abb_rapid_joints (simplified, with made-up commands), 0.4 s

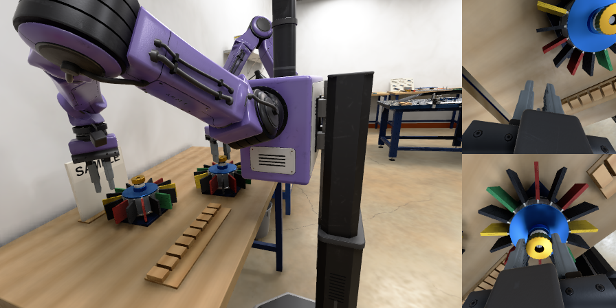R joints 156 9 47 134 -23 -48 116, 297 -48 977, -1 0 -100, -53 -85 0, 39. L joints 162 59 17 118 -39 -88 23, 429 331 1017, 0 0 -100, -60 -80 0, 19. Torso joints 748. Base. Camera -92 664 1231, 42 -86 -29, -90 -42 -7
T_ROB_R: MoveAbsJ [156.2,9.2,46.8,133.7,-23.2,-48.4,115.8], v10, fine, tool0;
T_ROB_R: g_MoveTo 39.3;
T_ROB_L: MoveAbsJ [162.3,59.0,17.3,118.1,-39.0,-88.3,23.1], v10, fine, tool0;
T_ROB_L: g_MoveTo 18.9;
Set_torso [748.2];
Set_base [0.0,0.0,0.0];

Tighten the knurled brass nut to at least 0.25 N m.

T_ROB_R: MoveAbsJ [166.3,-1.2,42.3,133.8,-3.3,-41.9,149.3], v150, fine, tool0;
T_ROB_R: g_MoveTo 0.0;
T_ROB_L: MoveAbsJ [162.4,59.1,17.3,118.1,-39.0,-88.4,23.1], v10, fine, tool0;
